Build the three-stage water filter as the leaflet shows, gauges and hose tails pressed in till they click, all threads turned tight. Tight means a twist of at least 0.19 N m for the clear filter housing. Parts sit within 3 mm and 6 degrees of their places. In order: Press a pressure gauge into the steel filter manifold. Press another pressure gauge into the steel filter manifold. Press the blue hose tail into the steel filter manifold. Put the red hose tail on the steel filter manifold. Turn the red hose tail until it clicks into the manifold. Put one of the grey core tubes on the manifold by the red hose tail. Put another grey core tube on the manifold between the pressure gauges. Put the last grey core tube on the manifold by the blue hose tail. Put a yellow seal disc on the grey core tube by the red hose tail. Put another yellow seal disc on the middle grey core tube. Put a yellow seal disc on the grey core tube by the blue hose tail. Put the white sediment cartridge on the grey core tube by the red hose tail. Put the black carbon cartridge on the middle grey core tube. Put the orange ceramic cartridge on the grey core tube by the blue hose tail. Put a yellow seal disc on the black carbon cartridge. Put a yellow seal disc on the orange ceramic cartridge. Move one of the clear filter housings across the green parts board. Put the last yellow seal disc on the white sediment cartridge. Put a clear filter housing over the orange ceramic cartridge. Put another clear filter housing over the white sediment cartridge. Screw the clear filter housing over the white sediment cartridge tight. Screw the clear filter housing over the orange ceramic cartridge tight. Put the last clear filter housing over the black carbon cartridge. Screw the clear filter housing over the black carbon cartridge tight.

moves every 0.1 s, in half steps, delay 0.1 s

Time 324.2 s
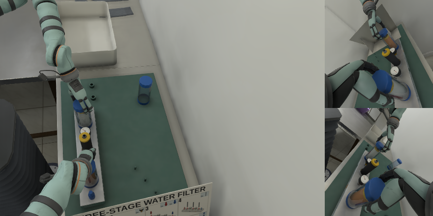C553 R468699329500600499507501600064t513501605i518578606m503577605e436634244 L452699389498600501421498561065t513500605i518422605m503422605e405634468

R494496503500392502500t500505500i500496500m500495500 L500494500500396498500t500495500i500505500m500505500
R496496501500394502500m500495500 L500494500502398498500i500505500m500505500
R498496500500402500500t500504500i500496500m500495500 L500496500502406498500t500495500i500505500m500505500
R498496500498418498500t500504500i500496500m500495500 L498496500502420500500t500495500i500501500m500505500
R496496501498442498500t500504500i500501500m501500500 L496496501502442500500m500505500
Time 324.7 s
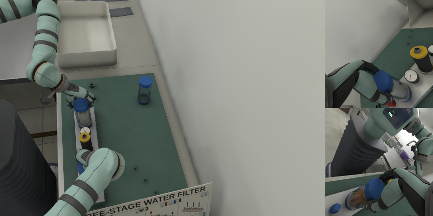C553 R468698329500600501421499561055t513506605i518574606m503573605e447643258 L453699389500600499404499471055t513495605i518427605m503427605e417633453

R496496501498464500500t499500500i500501500m500501500e516494532 L496496501502466500500t500498500i499503500m500501500
R496498501498484500500t500504500i500497500m500498500 L496496501502484500500t500492500i499507500m500502500
Rt500509500i500493500m500496500 Lt501487499i499510499m500504499
Rt500514499i500490500m500493499 Lt501486499i499510499m500505499
Lt501486499i499511499m500506499
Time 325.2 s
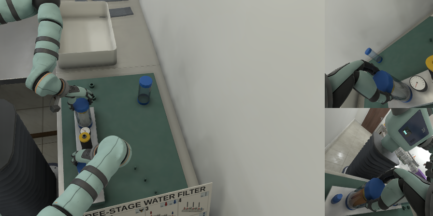C553 R468698329499600501406499534053t513507605i518573605m503572605e451643265 L453698389500600500417500444052t513493605i518428605m503428605e422628444

Rt500514499
hold
Rm501494499
R496498501
hold
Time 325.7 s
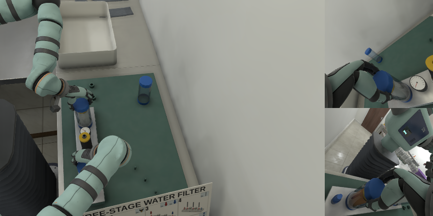C553 R468698329499600500406499534051t513508605i518572606m503571605e451643265 L453698389500600500417500444051t513493605i518429605m503429605e422628445

hold
L496498501500506500500t501482498i500514499m501507499
L496498501500522500500t501476496i499518498m501509498
L496498501500542500500t501475496
L496498501500566500500t501474496i499519498m500510499
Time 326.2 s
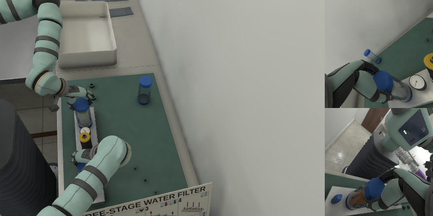C553 R468698329500600500406499534051t513508605i518572606m503571605e451643265 L453698389500600500413500451051t513492605i518429605m503429605e421629447

L496498503500580500500
L496498503498578500500
L496498501498568500500
R496498501 L496500501500556500500
L498500500500548500500
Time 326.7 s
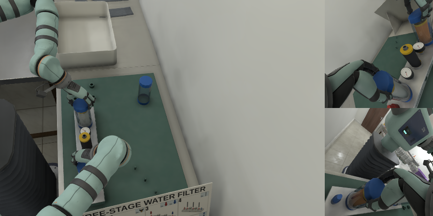C553 R468698329500600500406499535051t513508605i518572606m503571605e451643264 L453698389500600500401500515050t514492605i518430605m503430605e410637463

L498498500498544500500
L498498502498544500500
L498500502500544500500
L498500500500544500500t499474495m501509498
L498498500500544502500
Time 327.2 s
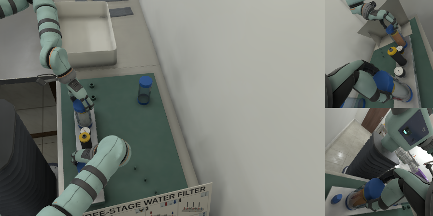C553 R468698329500600500406500534051t513508605i518572606m503571605e451643265 L453698389500600500419500559050t514493605i518430605m503430605e404636469

L498500500500544502500
Rt501515499 L498500500500544500500
L496498501500544500500
L496498501500544502500
L498498500500544502500
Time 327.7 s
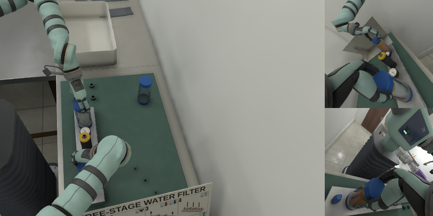C553 R468698329500600500406500534051t513508605i518572606m503571605e451643265 L453698389500600500450500587050t514492605i517430605m503430605e404635469

L496498501500546500500t497474495i500518497
L496498501500546500500
L496498499500546500500t494474495
L496498499500544500500
L496498499500532500500
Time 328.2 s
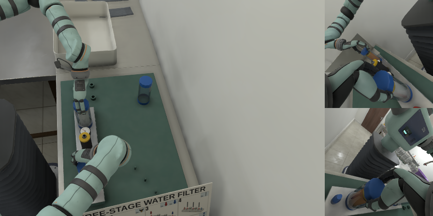C553 R468698329500600500406500534051t513508605i518572606m503571605e451643264 L453699389500600500485500599050t518492605i517430605m502431605e406640467

L496496501500494500500t488474495
hold
R496496501 Lt487474495m502508499
hold
Lt488474495i502518498
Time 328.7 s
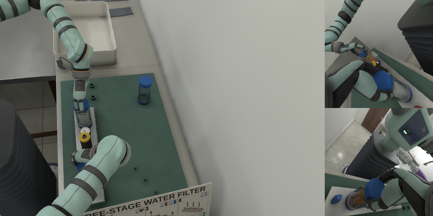C553 R467698329500600500406500534051t513507605i518572606m503571605e451643264 L453698389500600500488500599050t517492605i517430605m502430605e406640467

L498498500500500500500t494481498i501513499m501507499
L498498500500488498500t496493500i500504500m500502500
L498496500500478498500t500501500i499499500m500499500
L498496500500484500500i499498500m500499500
Lt501501500i499498500m500498500
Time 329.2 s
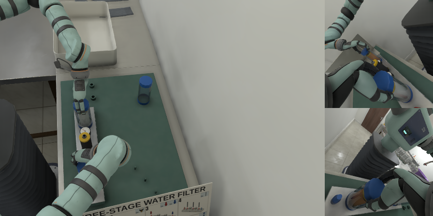C553 R467698329500600500406500534051t513507605i518572606m503571605e451643265 L453698389500600500478500598052t516494605i517429605m503429606e405639468

L498498500t501502500i499498500m500498500
L498496500t500506500i500495500m500495500
L498486500t498507500i500492500m500493500
L496476501t497505500i501495500
L496470501t497501500
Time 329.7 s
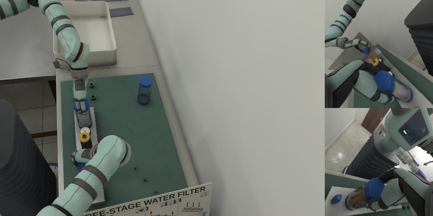C553 R468698329500600500406500534051t513507605i518572606m503571605e451643264 L453697389500600500476500597063t516499605i517423605m503424606e405638468

L498468498
L498478498t498499500
Lm501500500
hold
hold
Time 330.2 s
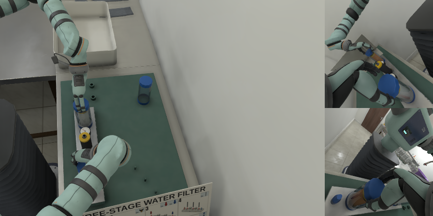C553 R467698329500600500406500534051t513507605i518572606m503571605e451643264 L453692389500600500476500597067t513501605i517421605m503421605e404635468

R498498500500510500500t502522497i499488499m500493500
R498498500500528500500t502526495i499485498m500492499
R496498499500554500500
R496498499500578500500t502526495m500491498
R498498500500590498500
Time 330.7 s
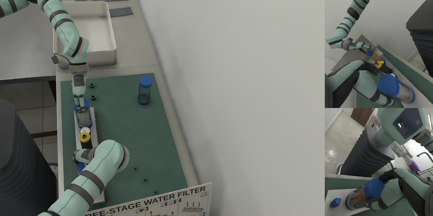C553 R467698329500600500416500555050t513508605i518571605m503570605e449643260 L453692389500600500476500597067t513501605i517421605m504421605e405635468

R498498500500594498500
R496498501502590500500e461478452
R498498500502580500500
R498498500502564500500
R496498501500550500500
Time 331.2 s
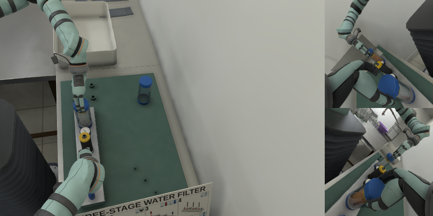C553 R468698329500600500484500599050t513508605i518571605m503570605e438638245 L453692389500600500476500597067t513501605i517421605m504421605e404635468

R496496503500544500500
R498496502500542500500
R498498500500540498500
R496498501500540498500
R498496500500542500500
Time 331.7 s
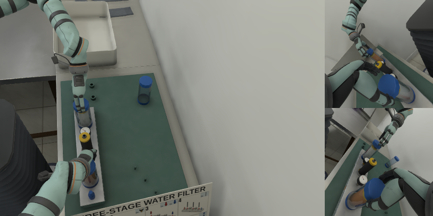C553 R467699329500600500527500596050t514508605i518571605m503570605e435634242 L453692389500600500476500597067t513501605i517421605m504421605e405635468

R498496502500542500500
R498498502500542500500
R498496500500542500500
R498496500500542500500
R498496502500542500500
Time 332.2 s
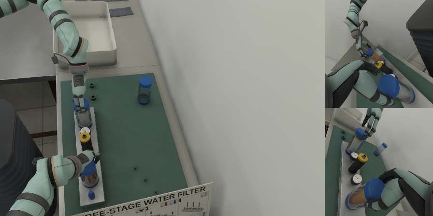C553 R467699329500600500562500578050t513508605i518572605m503571605e434634242 L453692389500600500476500597067t513501605i517421605m504421605e405635468

R498496502500542500500
R498496500500542500500
R500496500500542500500
R500496500500542498500t507526496i498485499e522504525
R500496500500544498500t509526496
